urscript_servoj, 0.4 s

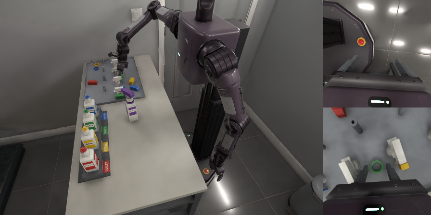R joints 103 80 -129 104 -53 -13 -51, 439 -440 880, 23 -8 -97, -32 -95 0, 53. L joints -22 21 -58 35 8 -6 59, -58 280 445, -1 0 -100, 0 100 0, 110. Torso joints 780. Base. Camera 453 742 1625, -20 -70 -69, -96 27 0
servoj([1.7975, 1.4049, -2.2485, 1.8153, -0.9290, -0.2293, -0.8935]) # right
rq_move(132) # right
servoj([-0.3889, 0.3641, -1.0054, 0.6091, 0.1330, -0.1035, 1.0266]) # left
rq_move(0) # left
set_torso([0.780])
set_base([0.000, 0.000, 0.0000])

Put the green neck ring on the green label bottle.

servoj([1.6808, 1.4020, -2.1516, 1.7991, -0.9103, -0.2425, -0.9066]) # right
servoj([-0.3915, 0.3678, -1.0051, 0.6162, 0.1337, -0.1063, 1.0267]) # left
set_base([0.000, 0.000, -0.0001])
